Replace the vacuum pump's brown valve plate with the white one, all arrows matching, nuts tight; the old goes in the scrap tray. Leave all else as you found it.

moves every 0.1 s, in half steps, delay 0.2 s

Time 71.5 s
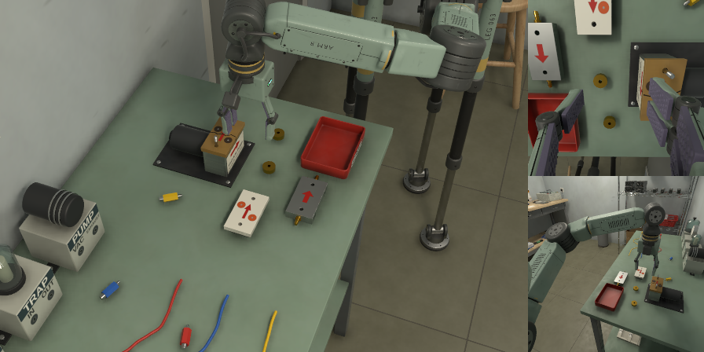C549 R489729488500600500407500537068e576690487

R473562519
R492556506
R498542501
R500522500
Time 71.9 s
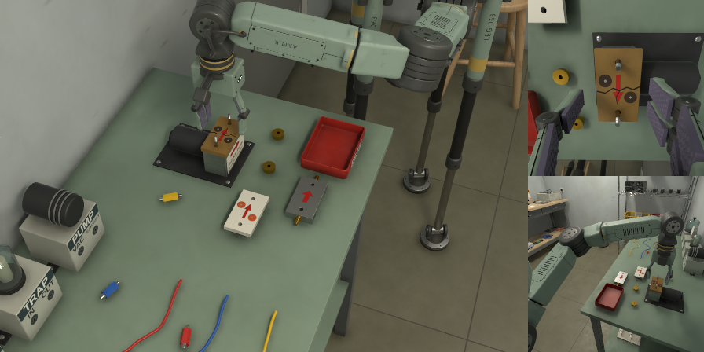C549 R477737496501600500407501537068e565694489

R502508499
hold
R500500500500500500480
R500500500
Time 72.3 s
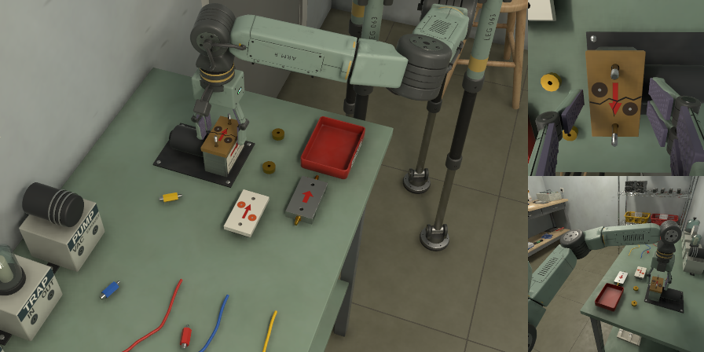C549 R477743496500600500407500537068e566696488

hold
hold
hold
hold
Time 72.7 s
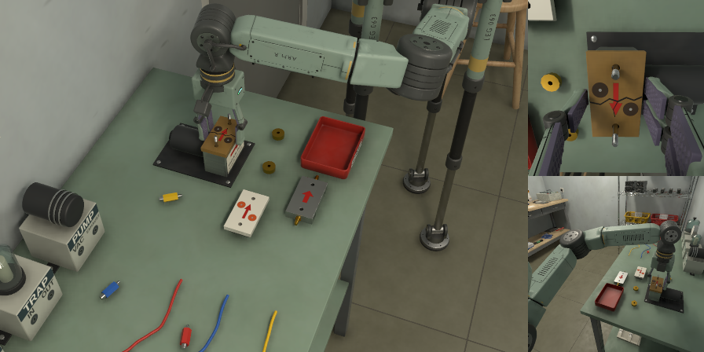C549 R477743496500600500407500537056e566696488

hold
R500500500500500500493
R500500500500500500504
hold
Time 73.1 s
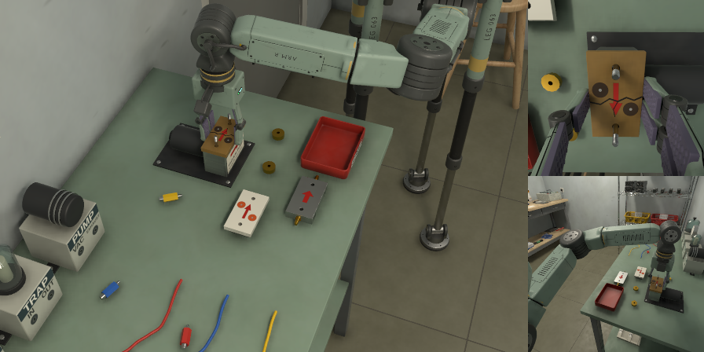C549 R477743496500600500407500537053e566696488

hold
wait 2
R500476500
R500450500
R500424500
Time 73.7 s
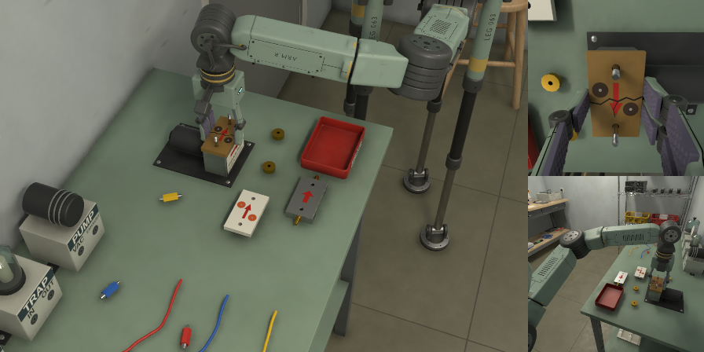C549 R477742496500600500407500537053e566696488

R506416499
R540446502
R576492503
R600524504
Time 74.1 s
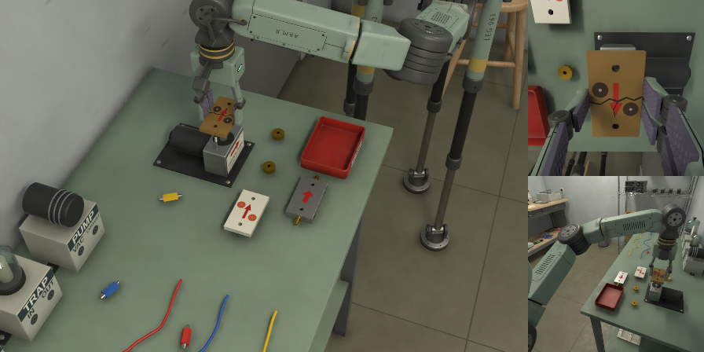C549 R478727496500600500407500537053e565690491

R609534504e608520467
R614538504
R612540505
R610542506
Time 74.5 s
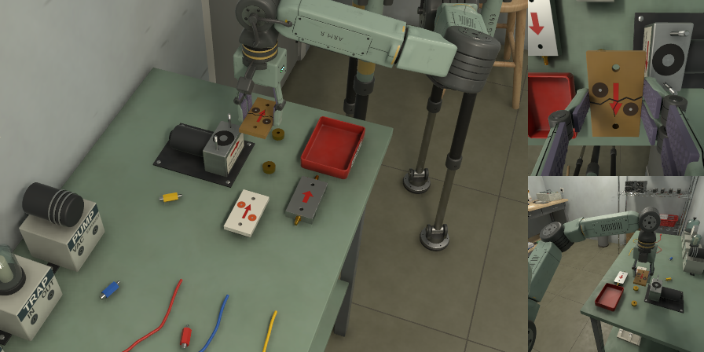C549 R499732497499600499407500537053e584690486

R605544506
R596544505
R580540504e580536502
R554536502e554528502
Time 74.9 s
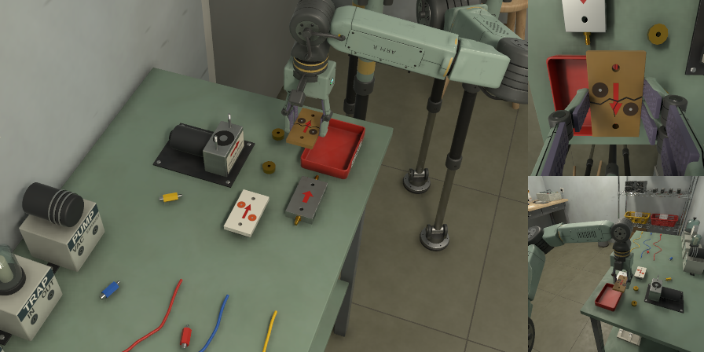C549 R521740498500600499407500536053e607695483

R531530501e531520501
R513518501
hold
hold
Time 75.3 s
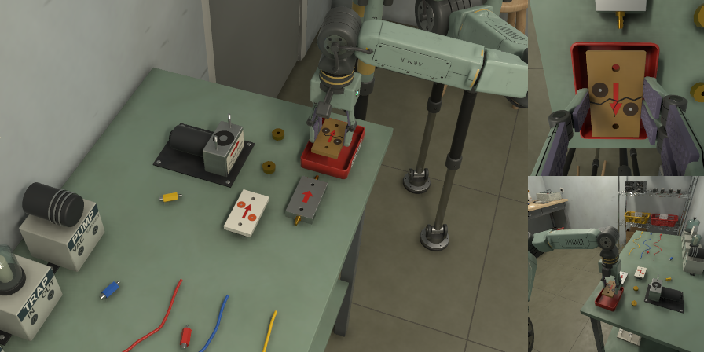C549 R532747498500600500407500537053e619700484

hold
R502520505
R504538509
R503542507
R502536504
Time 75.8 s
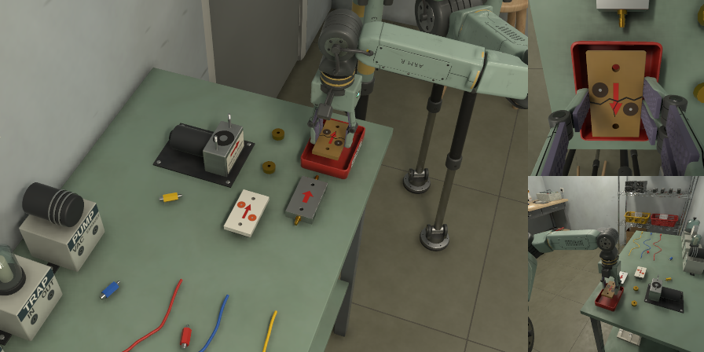C549 R532749499500600500407500537053e620701484

R501526502
R501516502
R500508500
R500504500500500500510
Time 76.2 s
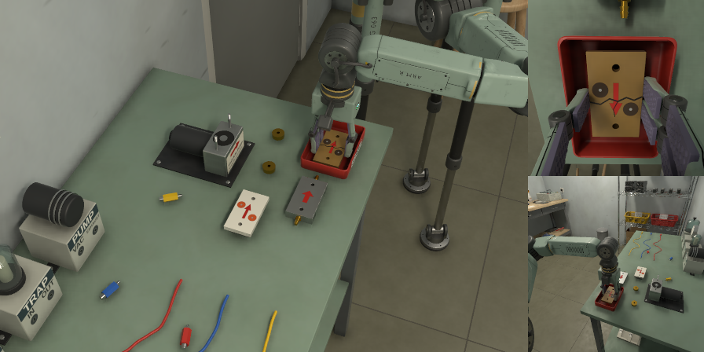C549 R532757500500600500407500537053e621705483

R500502500500500500507
hold
hold
hold
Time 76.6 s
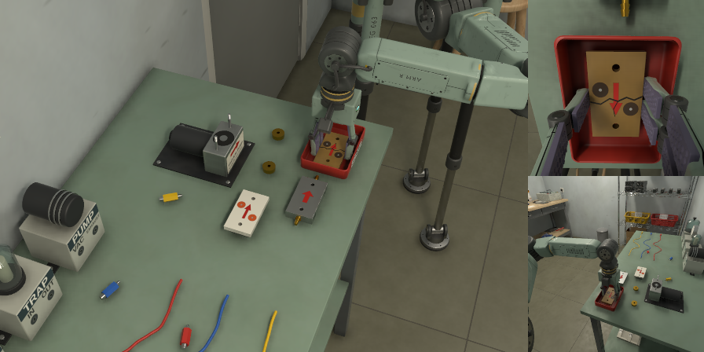C549 R533758500500600500407500536057e621705483

hold
R500474500
R497446499
R494428496
R488432488500500500512
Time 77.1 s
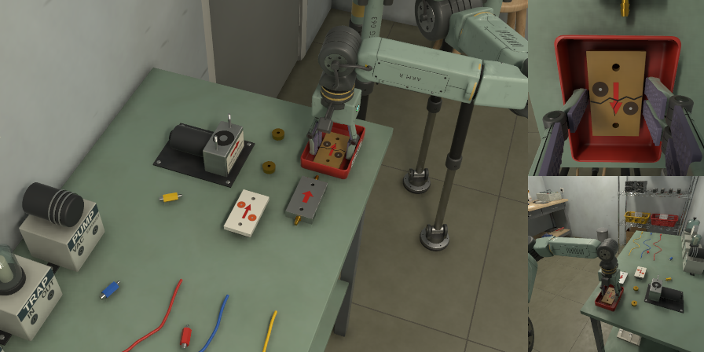C549 R533756500500600500407500537060e621704483

R461450461
R434472435e435498487
R417490423e421504485
R416498419
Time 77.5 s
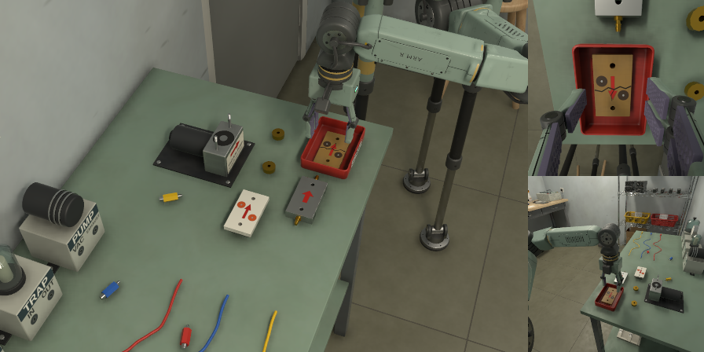C549 R529743496500600500407500536067e617698484

R418498420
R419500422
R418504420
R419506422
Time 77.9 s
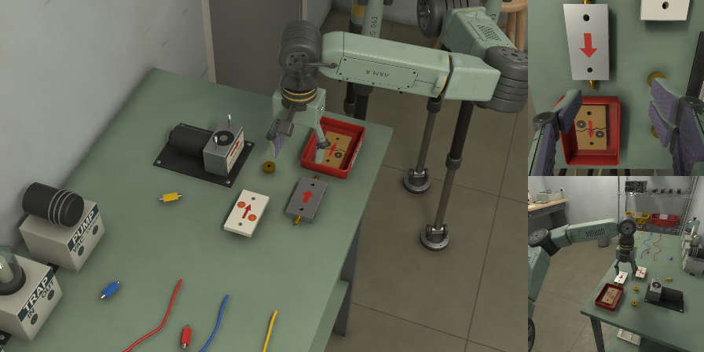C549 R512741480501600501407500537072e600698482

R427508430
R438512440
R457518458
R475520474
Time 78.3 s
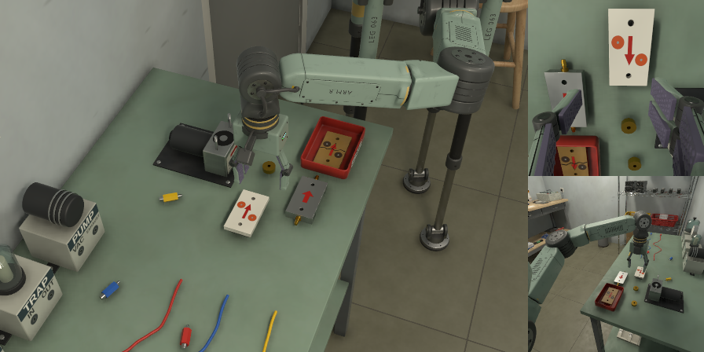C549 R495742464501600501407500536072e581699483

R490516487
hold
hold
R500500500
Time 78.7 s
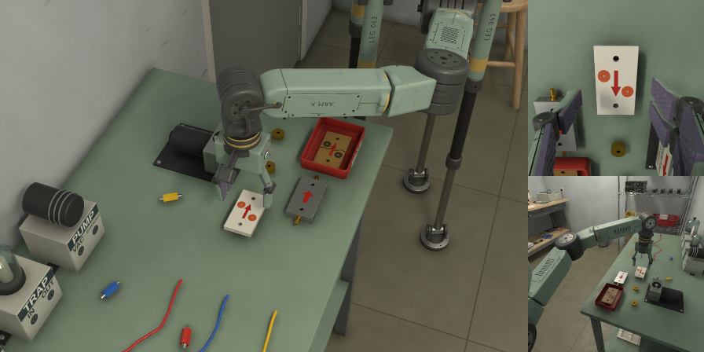C549 R489745458500600500407500536072e573701484

R500504500
R500526500
R500550500
R499552498
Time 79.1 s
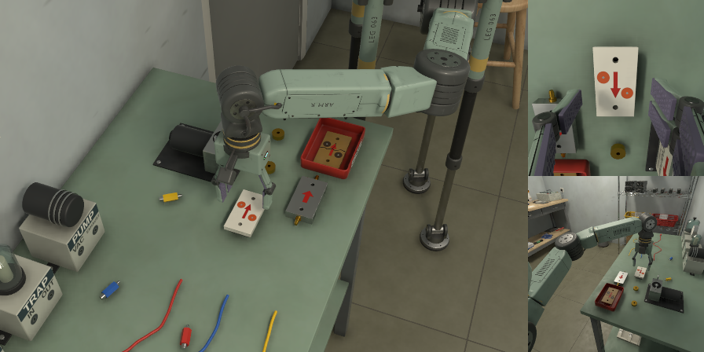C549 R489746458500600500407500537072e574701484

R500538500
R500518500
hold
hold
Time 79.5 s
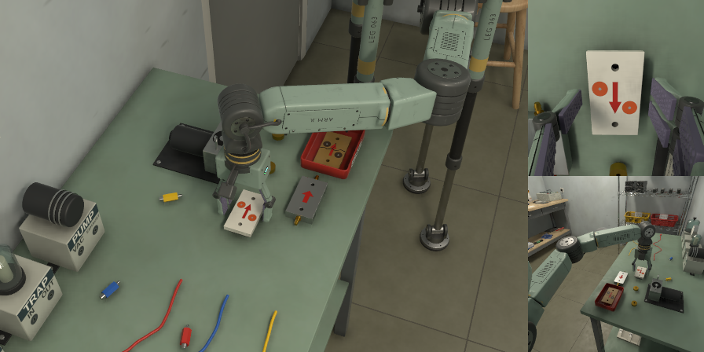C549 R489755458500600500407500537072e575706483

R500500500500500500477
hold
R500502500
hold
hold
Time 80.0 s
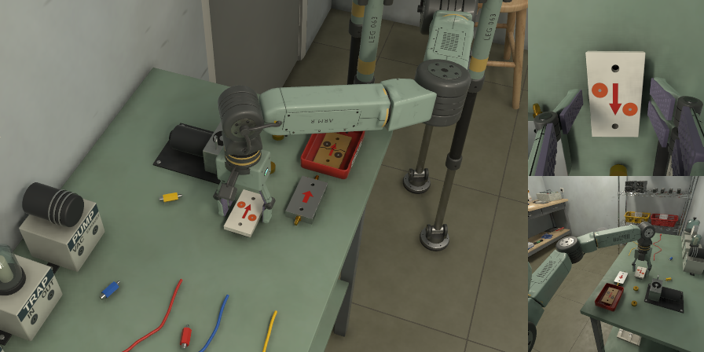C549 R489755458500600500407500536068e575706482

hold
hold
R500500500500500500493
R500500500500500500504
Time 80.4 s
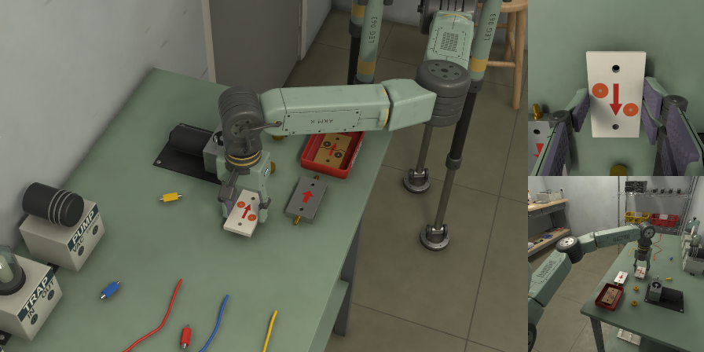C549 R489756458500600500407500536053e575706482

hold
hold
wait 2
R501476502
R500450504
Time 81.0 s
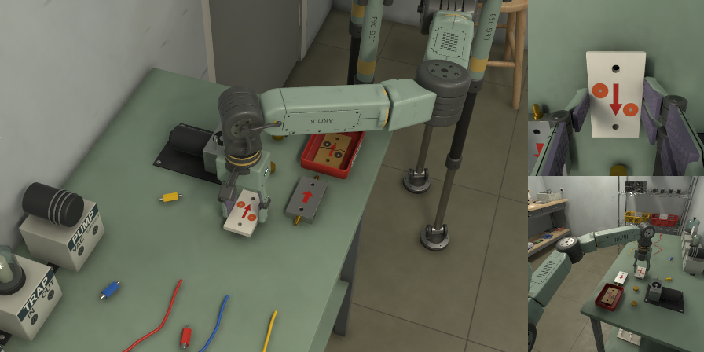C549 R489756458500600500407500536053e575706482

R495422518
R489414535
R481416556
R477430572
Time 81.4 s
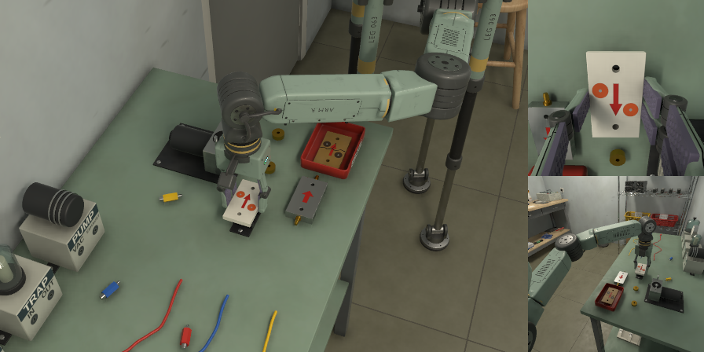C549 R489746459500600500407500536053e574702484

R472446585
R471460592
R472474594
R475488586e476498511
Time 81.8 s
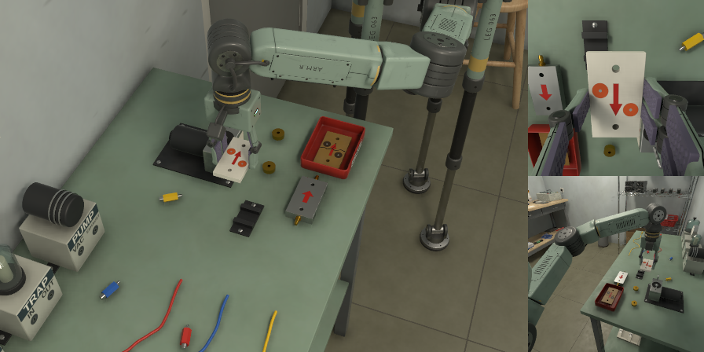C549 R484731473500600499407500536053e570693488

R477502572e477504508
R482514554
R490520533
R496520515
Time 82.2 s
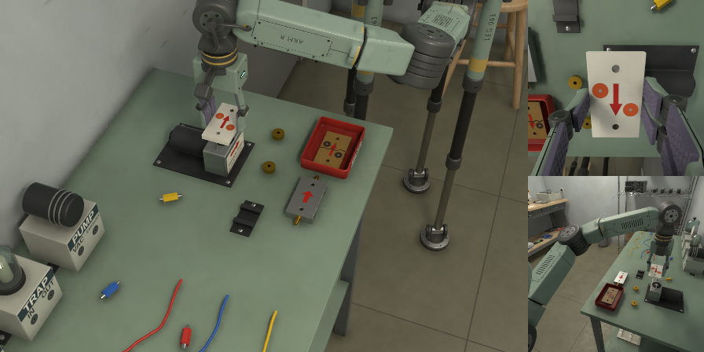C549 R479728492500600499407500536053e565692490

R498514505
hold
hold
hold
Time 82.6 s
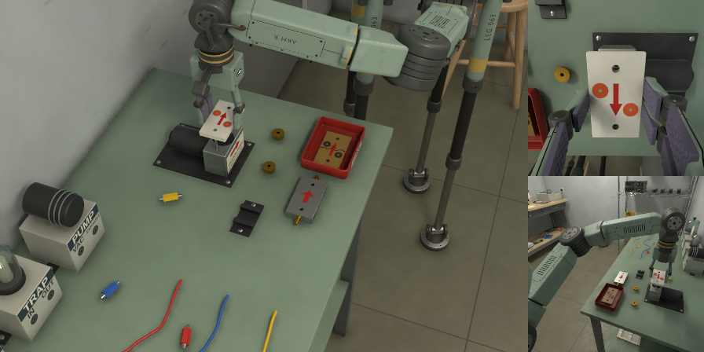C549 R477732496500600500407500536053e564693490

R499500498
R499502498
R499506498
R500510500
R502510499
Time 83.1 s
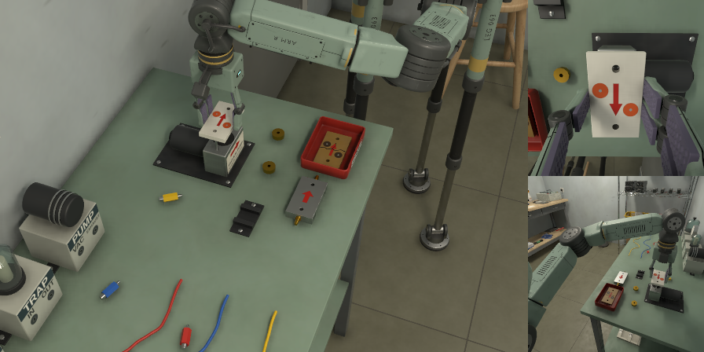C549 R477732496500600500407500536053e564693490

R500510500
R500510500
R500512500
R500512500
